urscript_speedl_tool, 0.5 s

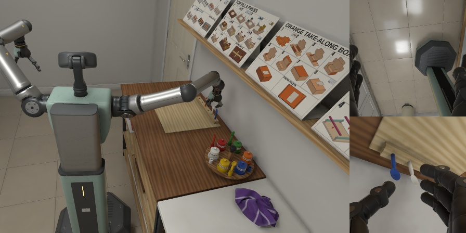R 387 916 1475, 11 90 42, -85 -14 50, 34, tips 0 -27 145, 23 25 146, 0 25 146, -23 26 147. L -877 785 1475, 0 100 0, 99 0 14, 126, tips 0 76 145, 23 -74 147, 0 -74 147, -23 -74 147. Base. Camera 1104, 7 58 81, 99 -12 0

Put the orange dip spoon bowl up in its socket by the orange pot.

speedl(in_tool([-0.136, 0.124, 0.085, 0.03, -0.02, 0.04]), a=5) # right
rq_move(186) # right
set_thumb([0.000, 0.000, 0.000]) # right
set_index([0.000, 0.000, 0.000]) # right
set_middle([0.000, 0.000, 0.000]) # right
set_ring([0.000, 0.000, 0.000]) # right
speedl(in_tool([0.000, 0.000, 0.000, 0.00, 0.00, 0.00]), a=5) # left
rq_move(0) # left
set_thumb([0.000, 0.000, 0.000]) # left
set_index([0.000, 0.000, 0.000]) # left
set_middle([0.000, 0.000, 0.000]) # left
set_ring([0.000, 0.000, 0.000]) # left
set_base([0.000, 0.000, 0.000])
